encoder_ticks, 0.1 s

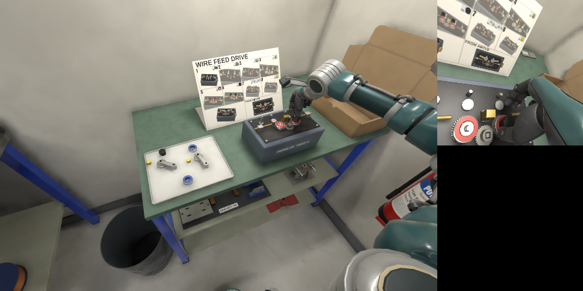R joints 78 80 -80 89 63 -61 45, 554 -507 1003, -1 0 -100, 87 -49 -1, 37, tips 13 16 125, 24 68 125, 6 68 125, -10 41 65, -21 40 59. Torso joints 722. Camera 123 -34 1442, 63 -24 -74, -36 -93 0
2936,2955,1143,3061,2760,1350,2562,37,13,16,125,24,68,125,6,68,125,-10,41,65,-21,40,59,722

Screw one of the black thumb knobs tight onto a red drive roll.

2935,2951,1143,3057,2758,1354,2564,21,21,32,123,24,67,125,6,67,126,-10,41,65,-21,40,59,722
